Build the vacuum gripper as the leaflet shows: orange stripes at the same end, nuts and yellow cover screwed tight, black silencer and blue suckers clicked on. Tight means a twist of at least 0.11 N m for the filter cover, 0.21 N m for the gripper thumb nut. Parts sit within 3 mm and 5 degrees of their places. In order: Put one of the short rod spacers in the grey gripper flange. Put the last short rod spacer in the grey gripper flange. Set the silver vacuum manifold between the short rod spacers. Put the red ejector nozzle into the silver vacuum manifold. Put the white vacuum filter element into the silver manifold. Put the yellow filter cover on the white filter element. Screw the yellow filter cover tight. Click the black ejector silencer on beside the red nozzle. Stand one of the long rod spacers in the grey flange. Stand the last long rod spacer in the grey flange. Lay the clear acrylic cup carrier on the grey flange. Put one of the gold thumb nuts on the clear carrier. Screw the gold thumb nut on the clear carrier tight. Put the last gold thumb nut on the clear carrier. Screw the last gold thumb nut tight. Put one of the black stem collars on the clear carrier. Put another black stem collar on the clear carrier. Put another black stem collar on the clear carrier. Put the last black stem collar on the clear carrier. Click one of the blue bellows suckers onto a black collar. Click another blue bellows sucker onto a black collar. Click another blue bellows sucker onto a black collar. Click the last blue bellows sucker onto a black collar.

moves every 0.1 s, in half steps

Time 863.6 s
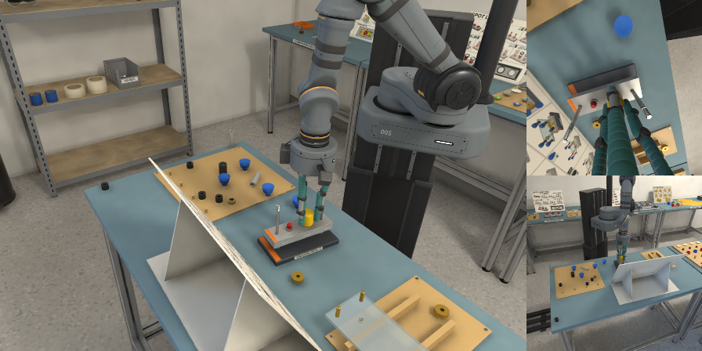C532 R529648445500600500560500580032e545518446

R499504501500582500500
R500504500500598500500
R500504500500600500500e511504503
R500504500500598500500
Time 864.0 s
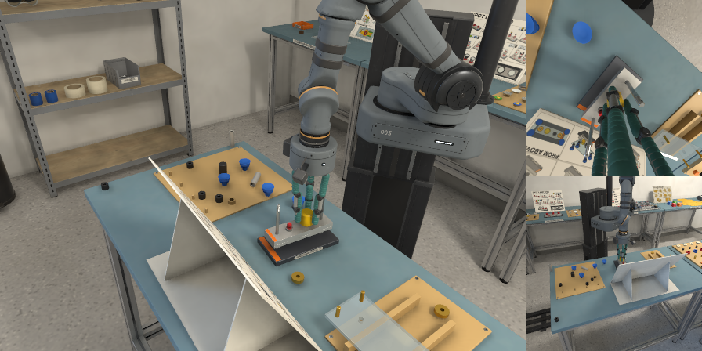C532 R529649445500600500597500524032e546518447

R500504500501592501500
R500502500500558500500
R499502501500514500510
R499502501500454500504
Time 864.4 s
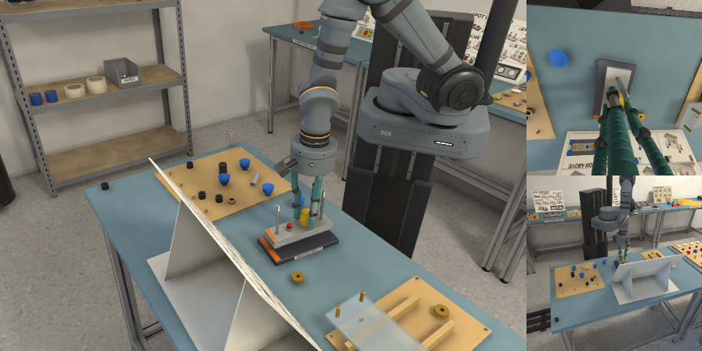C532 R529649445500600500599500483032e547518447

R500502500500406500500
R500502500500386500500
R500500500501384501500
R500500500500384500500e499500501
